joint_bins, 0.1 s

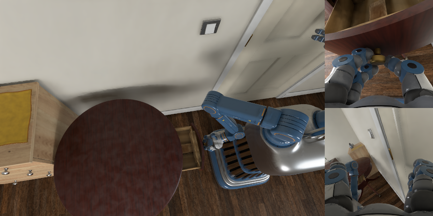R joints 3 7 -19 134 79 73 -32, 393 -112 1185, 39 92 -7, 82 -38 -43, 115, tips 0 -72 116, 15 70 117, -15 70 117. L joints 53 90 -10 125 39 -95 106, 71 417 665, -14 81 -57, 97 -2 -26, 12, tips 0 20 115, 17 -19 117, -14 -11 114. Torso joints 201. Camera -98 736 1890, 36 -6 -93, -16 -99 0

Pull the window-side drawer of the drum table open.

128 128 128 128 128 128 128 255 128 128 128 128 128 128 128 128 128 127 131 131 131 130 125 131 0 128 128 128 128 128 128 128 128 128 128
